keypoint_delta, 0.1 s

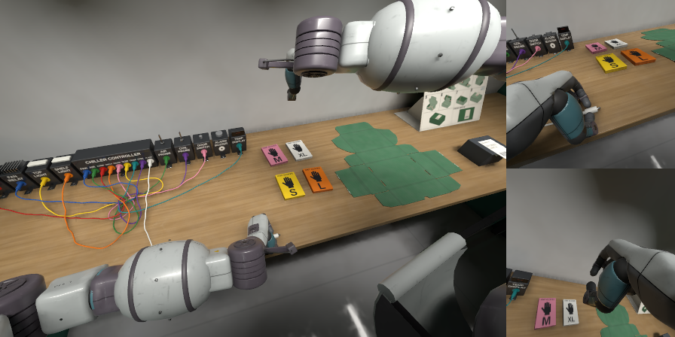R 119 289 602, 4 94 35, 12 -35 93, 6, tips 24 39 133, 27 77 136, 9 54 93. L 66 659 292, 40 91 11, 26 0 -97, 5, tips 25 -41 132, 26 -77 135, 9 -54 93. Base. Head -27 47. Camera 657, 0 73 68, 100 0 0

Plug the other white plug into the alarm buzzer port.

R500500500500498505499502496t500500500i499501499m500500500 L500503500499499504502499495t500497501i501505500m500500500 B500500500
